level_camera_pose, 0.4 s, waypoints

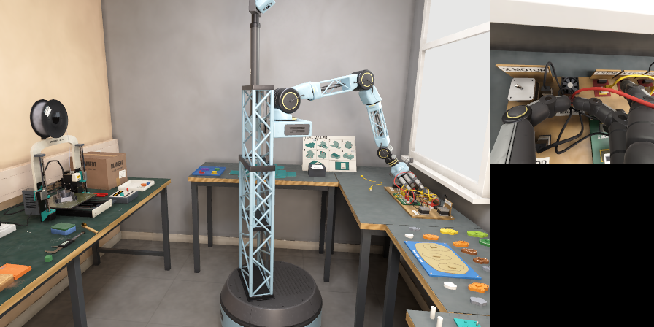R 1031 582 1991, 61 77 -18, -20 -7 -98, 3, tips 0 -15 160, 30 94 176, 0 11 162, -30 96 176. Base. Camera 635, 0 21 98, 100 0 0
R758646748561577482480493402003t500500500i500500500m500500500r500500500 B500500500

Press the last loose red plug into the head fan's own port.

R758648748561577482479494402000t500521485i500499500m500468476r500497501
